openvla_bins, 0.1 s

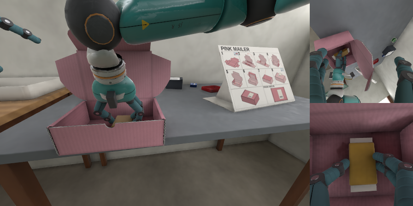R -95 46 330, -6 68 73, 99 -5 13, 46, tips 0 -31 145, 12 30 146, -12 35 147. L -335 -125 268, 51 51 69, -9 -77 63, 126, tips 0 75 146, 12 -74 146, -12 -74 147. Base. Camera 202, 0 -93 -36

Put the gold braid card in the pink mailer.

128 130 129 128 128 128 64 128 128 128 128 128 128 128 128 128 128 128 128 128 128 128 255 128 128 128 128 128 128 128 128 128 128 128 128
